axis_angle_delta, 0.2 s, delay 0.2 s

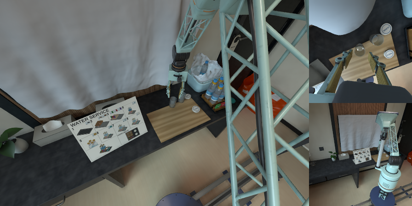R 706 410 148, 1 -2 -100, 34 -94 2, 69. Base. Camera 49 246 819, 58 30 -76, 46 -89 0

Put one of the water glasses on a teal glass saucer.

position: 0.0 0.0 -1.1; rotation: 0.94 0.33 0.00 0.9; gripper: 6.9
base: 0.0 0.0 0.0
